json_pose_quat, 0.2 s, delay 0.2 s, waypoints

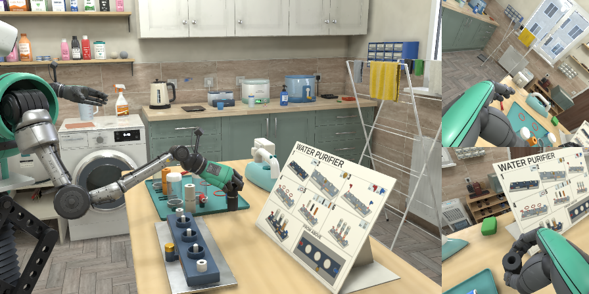R 471 -604 121, 68 8 -73, 12 -99 0, 29, tips 15 25 124, 23 68 125, 6 69 125, -10 41 57, -22 41 52. L 494 95 366, 1 -96 -27, -100 -4 8, 96, tips 15 12 123, 21 -106 124, 4 -106 125, -13 -107 122, -28 -104 102. Base. Camera -580 -1316 570, 79 56 -24, 58 -82 -2
{"right": {"position": [0.471, -0.604, 0.121], "rotation": [0.022, -0.927, -0.055, -0.370], "gripper": 0.029, "thumb": [0.015, 0.025, 0.124], "index": [0.023, 0.068, 0.125], "middle": [0.006, 0.069, 0.125], "ring": [-0.010, 0.041, 0.057], "little": [-0.022, 0.041, 0.052]}, "left": {"position": [0.494, 0.095, 0.366], "rotation": [0.441, 0.590, -0.537, 0.412], "gripper": 0.096, "thumb": [0.015, 0.012, 0.123], "index": [0.021, -0.106, 0.124], "middle": [0.004, -0.106, 0.125], "ring": [-0.013, -0.107, 0.122], "little": [-0.028, -0.104, 0.102]}, "base": [0.000, 0.000, 0.000]}

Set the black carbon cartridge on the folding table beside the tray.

{"right": {"position": [0.468, -0.609, 0.097], "rotation": [0.021, -0.927, -0.054, -0.370], "gripper": 0.014, "thumb": [0.016, 0.040, 0.120], "index": [0.023, 0.061, 0.123], "middle": [0.006, 0.060, 0.122], "ring": [-0.010, 0.043, 0.056], "little": [-0.021, 0.042, 0.051]}, "left": {"rotation": [0.440, 0.590, -0.537, 0.412]}}
